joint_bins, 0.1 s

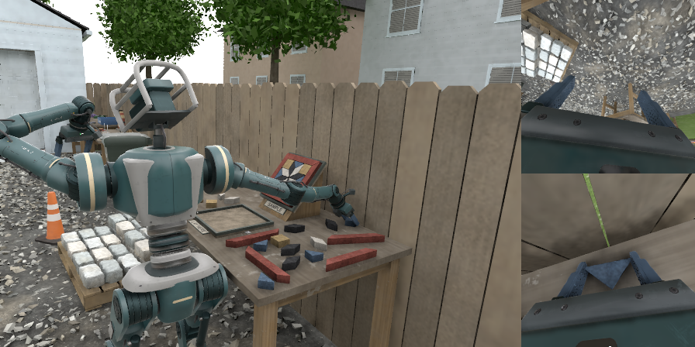R joints 134 120 -119 42 -135 47 36, 15 -926 22, -9 -64 -76, -99 11 3, 73. L joints 124 48 -87 115 -83 109 -87, 417 226 360, 37 21 -90, -49 87 0, 110. Torso joints 380. Base. Camera -1100 330 623, 82 -53 -23, -54 -84 3

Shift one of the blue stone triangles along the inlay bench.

128 128 128 128 128 128 128 145 128 128 128 128 128 128 128 255 128 128 128 128
